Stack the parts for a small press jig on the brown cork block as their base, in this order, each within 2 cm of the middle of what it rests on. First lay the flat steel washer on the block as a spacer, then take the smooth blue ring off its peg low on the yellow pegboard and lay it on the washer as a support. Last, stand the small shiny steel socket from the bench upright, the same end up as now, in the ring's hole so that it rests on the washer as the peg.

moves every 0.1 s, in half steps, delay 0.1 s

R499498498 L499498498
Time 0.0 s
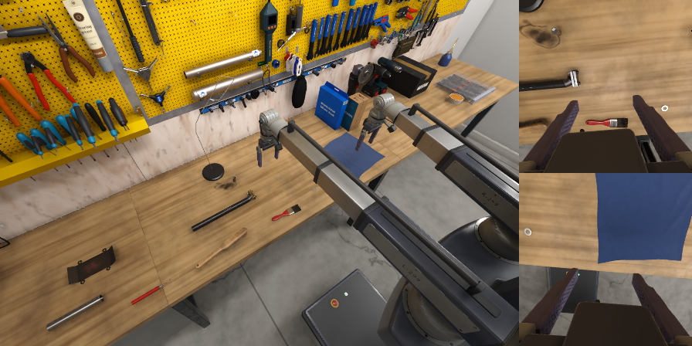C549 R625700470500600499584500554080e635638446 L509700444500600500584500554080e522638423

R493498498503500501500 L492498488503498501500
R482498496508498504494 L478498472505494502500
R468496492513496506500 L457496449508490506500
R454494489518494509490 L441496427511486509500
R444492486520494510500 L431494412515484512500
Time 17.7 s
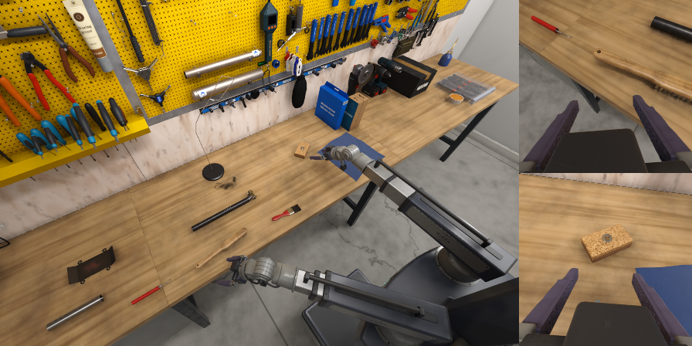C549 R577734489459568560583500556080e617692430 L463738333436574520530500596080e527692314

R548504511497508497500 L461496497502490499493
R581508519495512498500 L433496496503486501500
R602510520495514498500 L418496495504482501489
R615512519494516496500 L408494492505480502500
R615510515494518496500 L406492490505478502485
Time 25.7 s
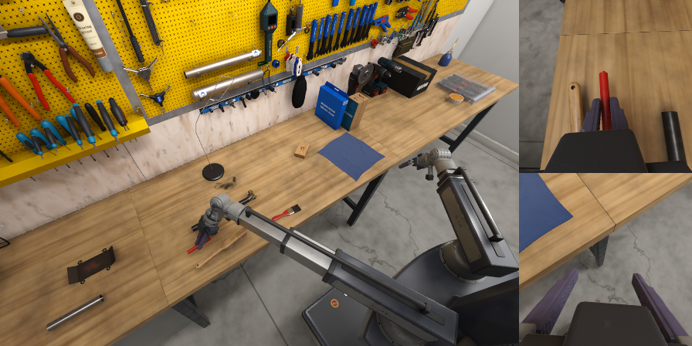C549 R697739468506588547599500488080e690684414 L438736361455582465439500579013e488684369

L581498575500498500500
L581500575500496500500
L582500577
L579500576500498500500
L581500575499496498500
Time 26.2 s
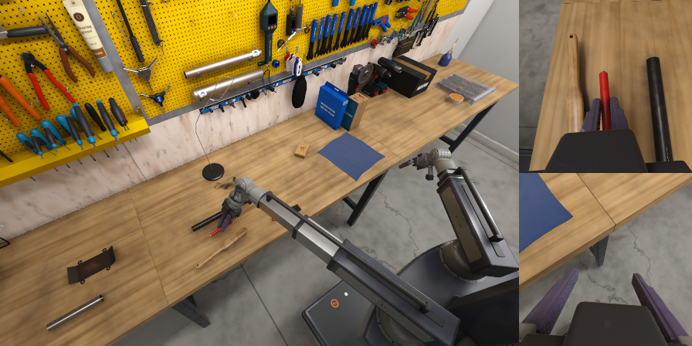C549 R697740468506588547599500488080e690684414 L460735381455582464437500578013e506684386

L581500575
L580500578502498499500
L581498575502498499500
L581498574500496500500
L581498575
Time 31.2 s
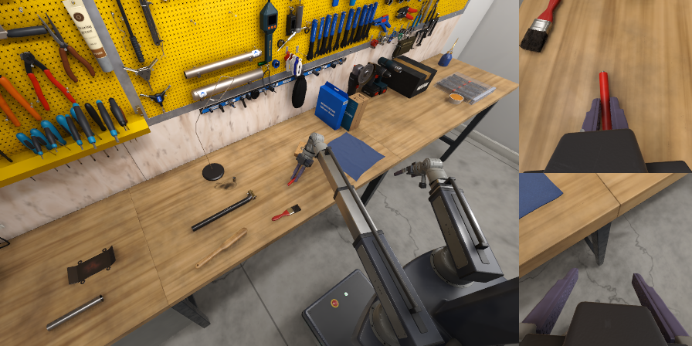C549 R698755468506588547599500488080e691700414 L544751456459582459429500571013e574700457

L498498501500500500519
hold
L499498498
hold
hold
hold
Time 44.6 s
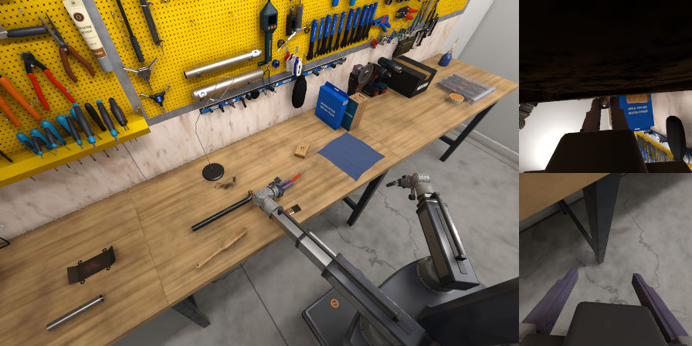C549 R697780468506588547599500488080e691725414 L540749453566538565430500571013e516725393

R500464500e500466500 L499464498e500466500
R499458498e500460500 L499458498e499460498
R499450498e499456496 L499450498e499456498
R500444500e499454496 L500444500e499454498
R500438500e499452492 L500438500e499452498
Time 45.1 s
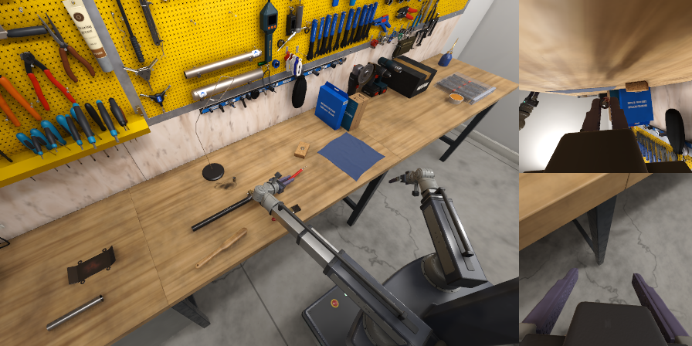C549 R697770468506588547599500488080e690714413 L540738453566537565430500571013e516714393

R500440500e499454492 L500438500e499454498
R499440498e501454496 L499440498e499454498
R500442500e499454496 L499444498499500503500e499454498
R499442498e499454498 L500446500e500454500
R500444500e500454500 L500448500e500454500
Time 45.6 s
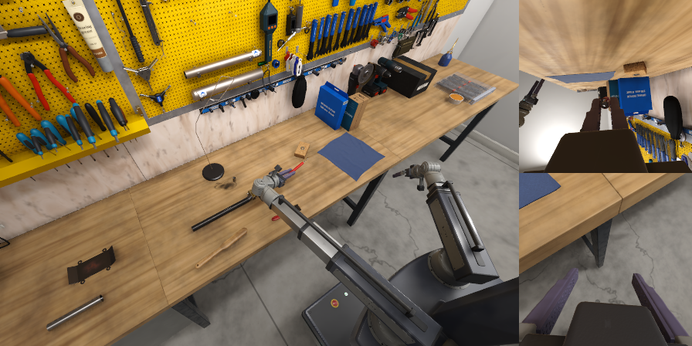C549 R697757468506587549599500488080e690702412 L540724453566536566430500571013e515702393

R500442500e499454498 L500446500e500454500
R500440500e499452498 L500444500e500452500
R499440498e501452496 L500444500e500452500
R499442498e499454498 L501446497e500454500
R500444500e500454500 L501448497e502454499
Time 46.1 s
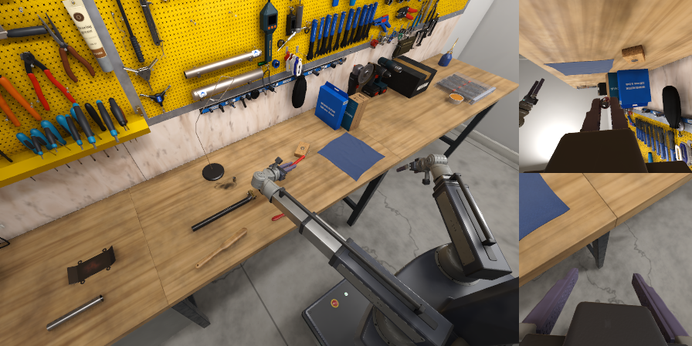C549 R697744468506587549599500488080e690689412 L540712453566536566430500571013e515689393

R500444500e500454500 L500448500e500454500
R500442500e499452498 L500446500e498452501
R499442498e501454497 L500444500e500454500
R499442498e501454496 L499444498e499454498
R500442500e501454497 L499446498e499454498
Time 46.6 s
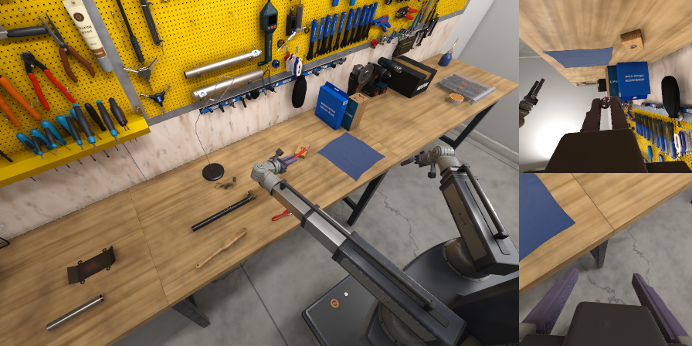C549 R697732468506587548599500488080e690677412 L540699453566536566430500571013e515677393

R500444500e500454500 L499448498e500454500
R500444500e500454500 L500448500e500454500
R501442497e499452498 L500446500e500452500
R499442498e499452498 L500446500e500452500
R500440500e499454498 L500444500e500454500
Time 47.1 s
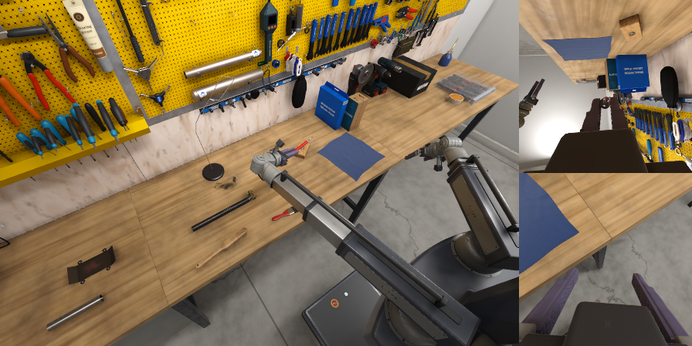C549 R697719468506587548599500488080e690665412 L540687453566536566430500571013e515665393

R500442500e500452500 L499446498e500452500
R500442500e499454498 L499446498e499454498
R500444500e500454500 L499448498e500454500
R500444500e500454500 L500448500e500454500
R499442498e499454498 L500446500e500454500
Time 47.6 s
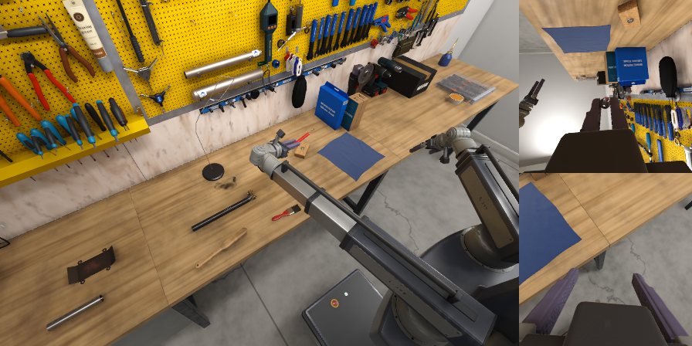C549 R697707468506587548599500488080e690652413 L540675453566536566430500571013e515652393

R499442498e501454496 L502444499e500454500
R499442498e499454498 L501446497e500454500
R500444500e500454500 L499448498e500454500
R500444500e500454500 L500448500e500454500
R500446500e501452502 L500450500e500452500
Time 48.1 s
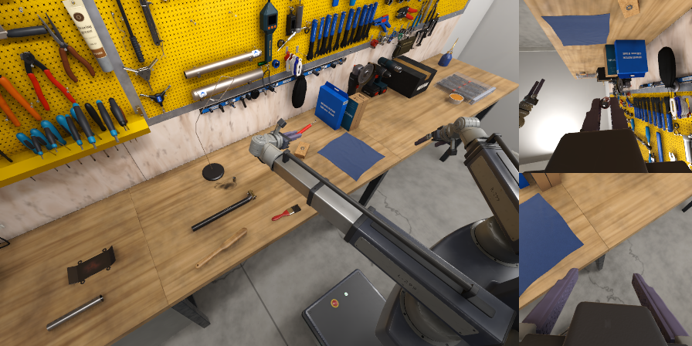C549 R697696468506587548599500488080e690642413 L540664453566536566430500571013e515642393

R501452497e502454506 L500456500e501454502
R501462497e502460506 L499464498e501460502
R500472500e501472504 L499472498e500472500
R500480500e501482502 L499482498e500482500
Re500488500 L500488500e500488500
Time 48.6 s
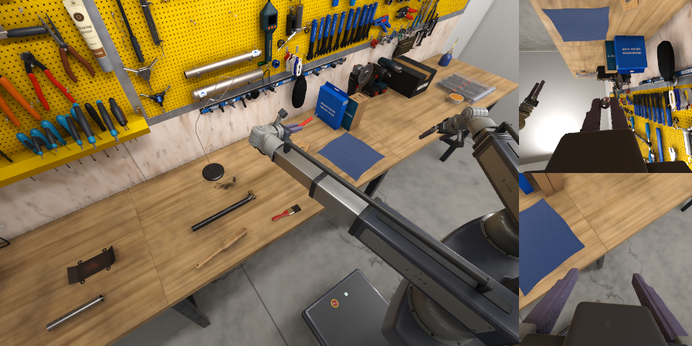C549 R697686468506588547599500488080e691631414 L540654453566538565430500571013e516631393

R499494498
hold
L499498498
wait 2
L500498511501492502500
L500496523503484501500
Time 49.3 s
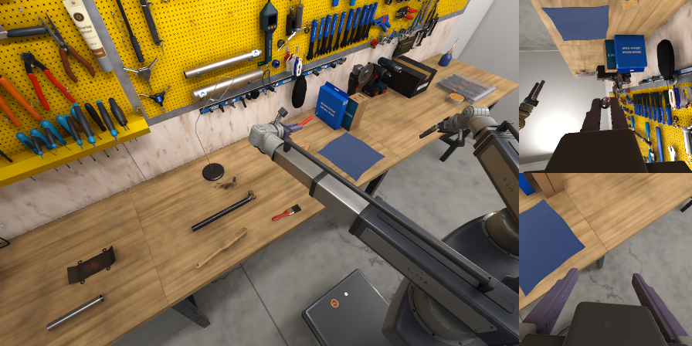C549 R697685468506588547599500488080e690630413 L540654453566537566429500571013e516630393

L500494536503474503500
L496492544505466502500
L497490552505460502500
L498490554505460502500
L500492555506460504500
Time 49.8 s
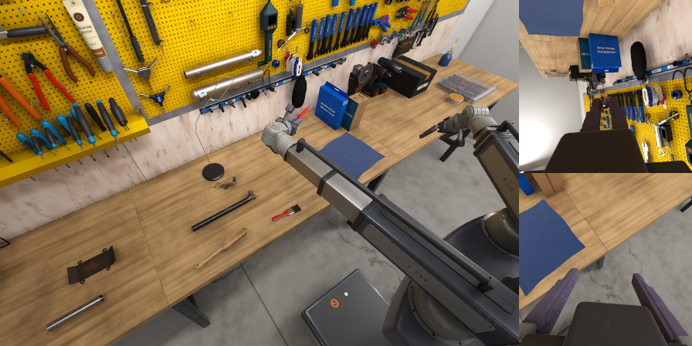C549 R697685468506588547599500488080e690630413 L540652465542535583411496546013e529630393

L501492557506460504500
L502492561504460505500
L501492563504462505500
L501492565504462505500
L502492567504462505500
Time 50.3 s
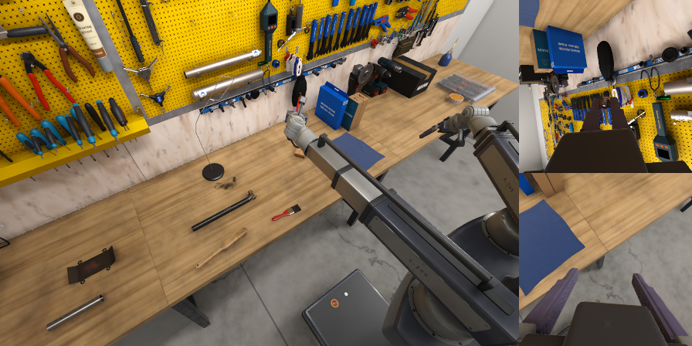C549 R697685468506588547599500488080e690630413 L540651481510533594401491514013e546630400

L502494567502460506500
L498492568502462506500
L498484575506468506500
L496476586508474506500
L487478598508482504500
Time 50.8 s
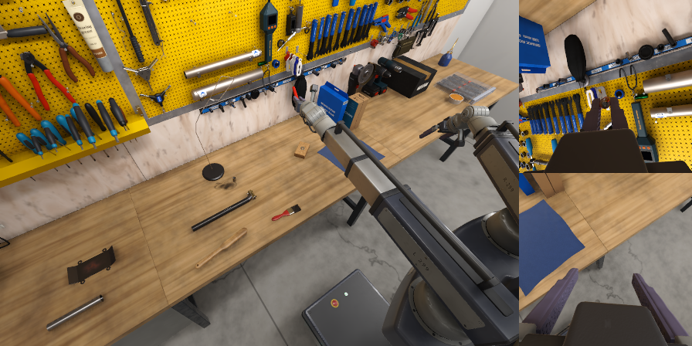C549 R697685468506588547599500488080e690630413 L541649498482530594402486486013e560630414

L479486603504488501500
L473492598502494499500
L477492586502496499500
L482492563503496501500
L487494543
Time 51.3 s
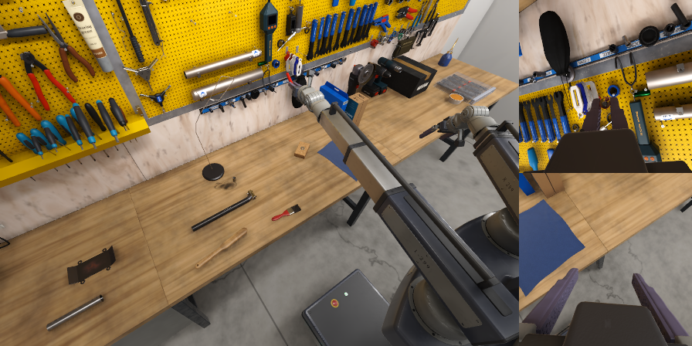C549 R697686468506588547599500488080e690630413 L537647523474526593404486477013e560630439

L492496520
hold
hold
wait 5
L497496497
hold
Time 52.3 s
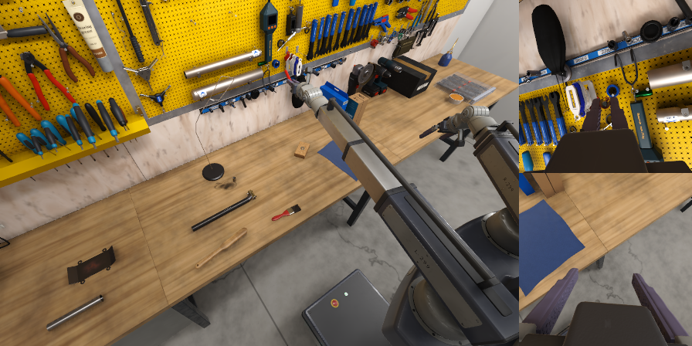C549 R697685468506588547599500488080e690630413 L535646527473526593404486476013e559630445

hold
L499498498
hold
L498498505
L491500516499500498500
L484502527497500499500
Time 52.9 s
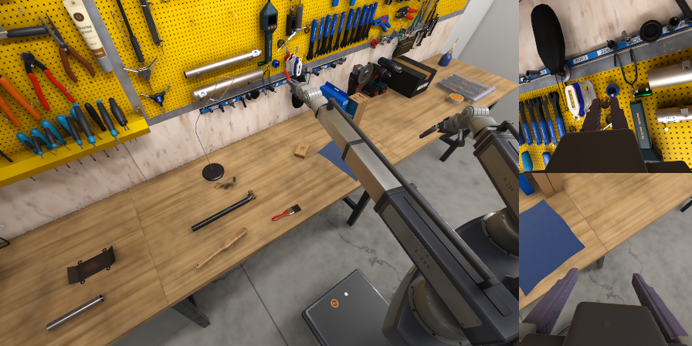C549 R697685468506588547599500488080e690630413 L535646527473526593404486476013e559630445

L481504530497500499500
L484502522497500499500
L493500509
hold
hold
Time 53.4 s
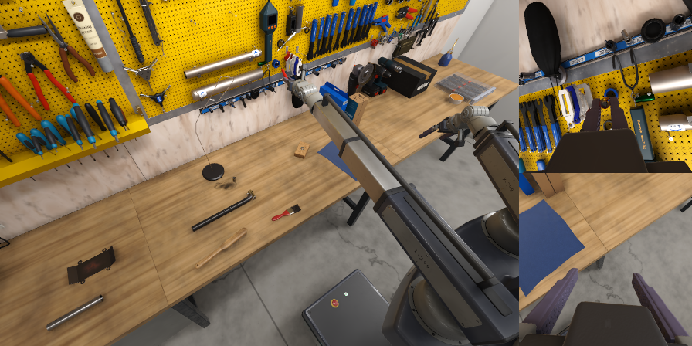C549 R697685468506588547599500488080e690630413 L532648533473528592404486476013e556630451

L499496498
hold
L497496499
L494498502
L493500505498500501500
L494500506
L494500506
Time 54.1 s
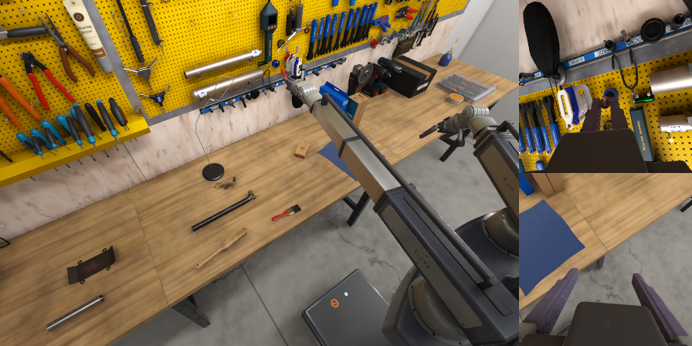C549 R697685468506588547599500488080e690630413 L531648534473528592404486477013e555630453

L493498505
L493498505
L494498506
L494498506
L494498506
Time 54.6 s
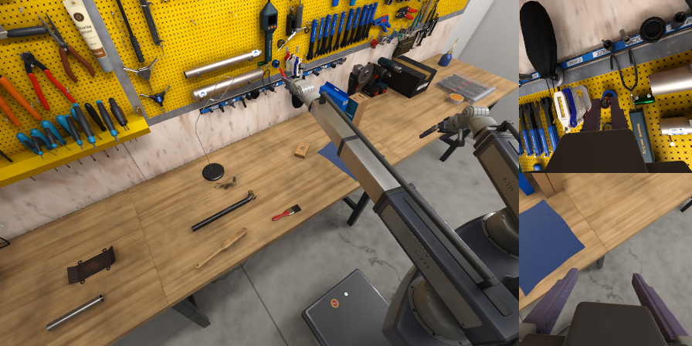C549 R697685468506588547599500488080e690630413 L530648536473529592404486477013e554630454

L494498506
L494498506
L494496506
L496496506
L495498504
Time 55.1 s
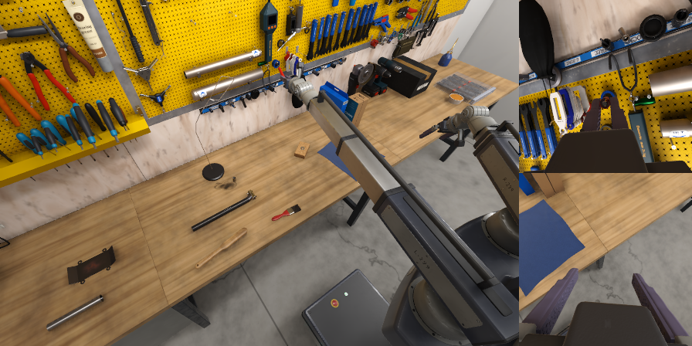C549 R697686468506588547599500488080e690630413 L528648538473528592404486477013e553630457

L495498504
hold
L498496501
L498496501
L498498501
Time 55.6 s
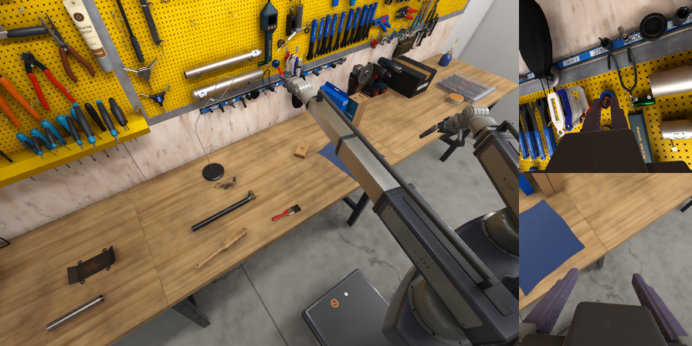C549 R697686468506588547599500488080e690630413 L527648539473528592404486477013e552630458

L496498501
hold
L498498501
L498498501
hold
L499498498
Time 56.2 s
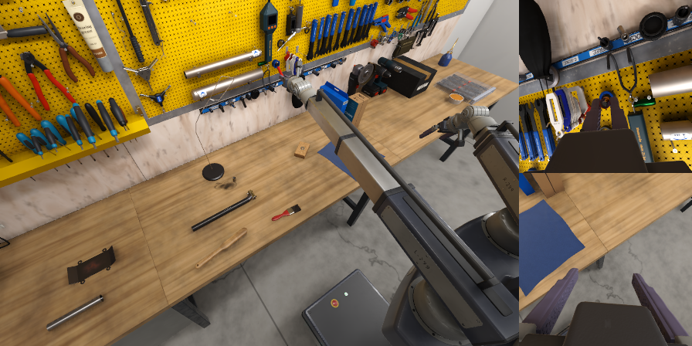C549 R697686468506588547599500488080e690630413 L527648540473529592404486477013e551630459

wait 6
L499498496
L496496495
L494496494
L493494492502500499500
L493494492
L494492494503500501500
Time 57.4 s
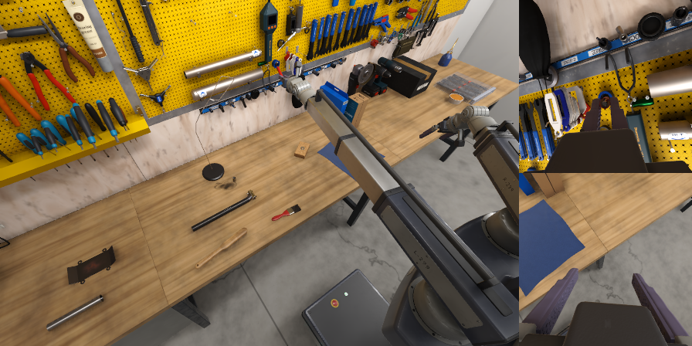C549 R697686468506588547599500488080e690630413 L526648539473528592404486477013e550630457

L494492496
L496492495504498501500
L497490497
L499490498
L499492498503500501500
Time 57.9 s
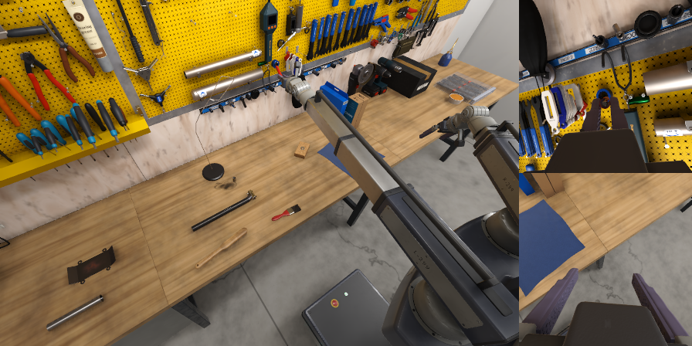C549 R697686468506588547599500488080e690630413 L525647539473526593404486475013e550630457

L502492499
L502490499504500501500
L503490501
L504492501
L505492502503500501500
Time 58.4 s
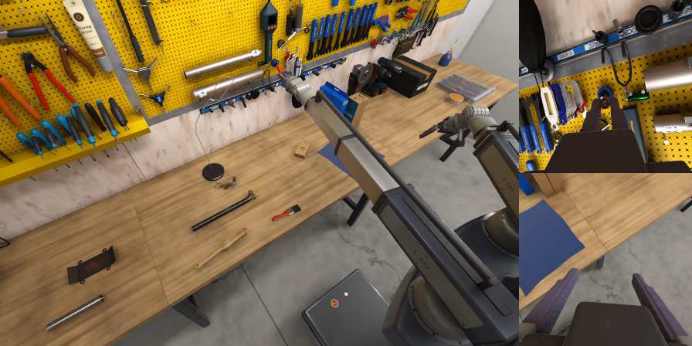C549 R697686468506588547599500488080e690630413 L525645539472524593404486475013e551630457

L504492501
hold
L502496499502500499500
hold
L499496498
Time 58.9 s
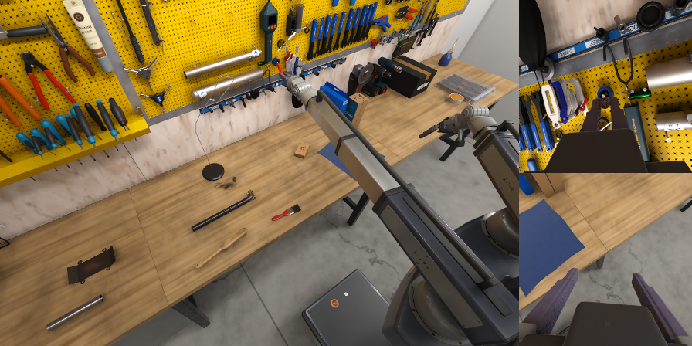C549 R697686468506588547599500488080e690630413 L526645540472523593404487475013e552630457

hold
hold
hold
L499496498501502502500
L501496496
L502496493
